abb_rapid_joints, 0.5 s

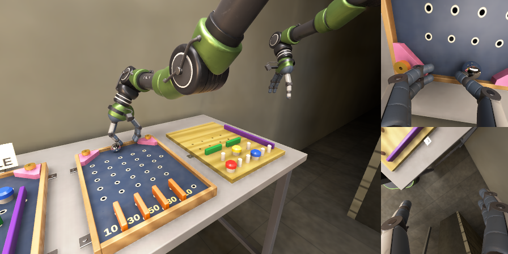R joints -14 73 3 10 -115 15, 686 -52 185, 0 0 -100, 100 0 0, 126, tips 0 -75 146, 12 74 147, -12 74 147. L joints 38 35 53 -35 -85 -93, 520 627 34, 5 -6 -100, -53 84 -8, 40, tips 0 29 145, 12 -28 146, -12 -28 146. Torso joints 723. Base. Camera -129 412 336, 93 -5 -36, -5 -100 0
T_ROB_R: MoveAbsJ [-14.0,73.5,2.7,9.8,-115.0,15.1], vmax, fine, tool0;
T_ROB_R: g_MoveTo 126.1;
T_ROB_R: Set_thumb [0.0,-74.8,145.6];
T_ROB_R: Set_index [11.5,73.6,146.7];
T_ROB_R: Set_middle [-11.5,73.6,146.7];
T_ROB_L: MoveAbsJ [37.8,34.8,53.5,-35.4,-85.0,-93.2], vmax, fine, tool0;
T_ROB_L: g_MoveTo 39.7;
T_ROB_L: Set_thumb [0.0,28.7,145.4];
T_ROB_L: Set_index [11.5,-28.1,146.3];
T_ROB_L: Set_middle [-11.5,-28.1,146.5];
Set_torso [723.4];
Set_base [0.0,0.0,0.0];

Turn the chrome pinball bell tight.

T_ROB_R: MoveAbsJ [-14.1,73.8,2.2,9.8,-114.7,15.1], vmax, fine, tool0;
T_ROB_L: MoveAbsJ [38.2,31.8,58.4,-35.2,-86.6,-94.6], vmax, fine, tool0;
T_ROB_L: g_MoveTo 43.4;
T_ROB_L: Set_thumb [0.0,32.4,146.1];
T_ROB_L: Set_index [11.5,-27.7,146.2];
T_ROB_L: Set_middle [-11.5,-27.4,146.4];
Set_base [0.1,0.1,0.0];
